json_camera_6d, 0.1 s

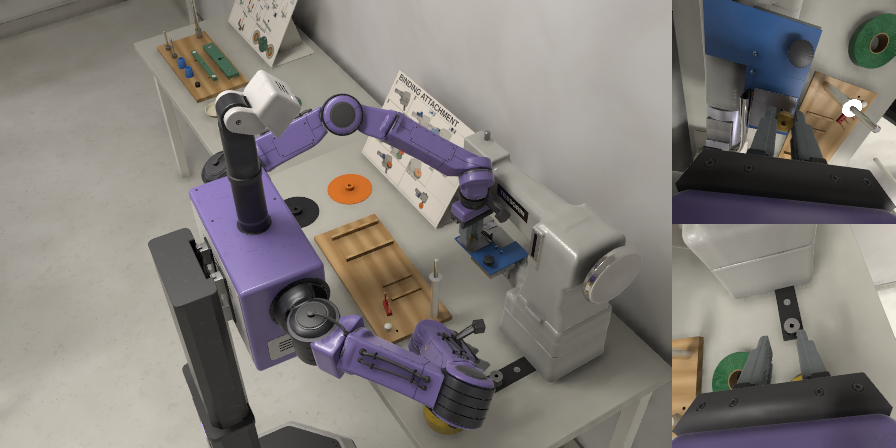R 327 314 1809, 62 31 72, 46 60 -65, 34. L 333 32 1939, 6 71 71, -84 42 -35, 23. Base. Camera 1627, -6 -71 -70
{"right": {"position": [0.327, 0.314, 1.809], "rotation": [0.639, -0.734, -0.231, 0.458, 0.604, -0.652], "gripper": 0.034}, "left": {"position": [0.333, 0.032, 1.939], "rotation": [0.547, 0.568, -0.615, -0.835, 0.423, -0.352], "gripper": 0.023}, "base": [0.000, 0.000, 0.000]}

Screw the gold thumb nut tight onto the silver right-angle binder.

{"right": {"position": [0.327, 0.314, 1.808], "rotation": [0.639, -0.734, -0.230, 0.458, 0.604, -0.652], "gripper": 0.034}, "left": {"position": [0.334, 0.032, 1.940], "rotation": [0.546, 0.562, -0.621, -0.835, 0.422, -0.353], "gripper": 0.000}, "base": [0.000, 0.000, 0.000]}
